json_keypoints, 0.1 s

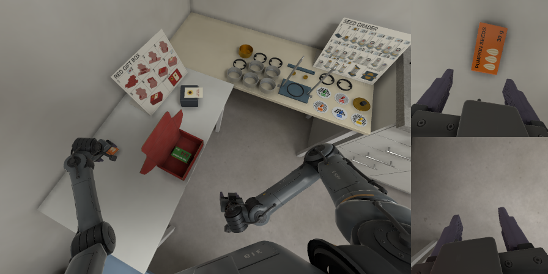R 184 -128 62, 36 -13 -93, -34 -94 0, 61. L 581 417 81, 21 15 -97, 59 -81 0, 84. Base. Camera 213 -17 877, 35 -11 -93, -30 -95 0
{"right": {"points": [141.5, -111.9, 172.6, 198.2, -89.6, 61.6, 170.4, -165.6, 61.6]}, "left": {"points": [556.3, 399.2, 196.9, 611.7, 375.2, 80.9, 550.3, 459.0, 80.7]}, "base": [0.0, 0.0, 0.000]}

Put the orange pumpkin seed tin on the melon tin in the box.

{"right": {"points": [141.8, -111.7, 172.8, 198.4, -89.5, 61.8, 170.6, -165.5, 61.8]}, "left": {"points": [602.4, 416.5, 192.9, 657.3, 391.8, 76.8, 597.0, 476.4, 76.8]}}
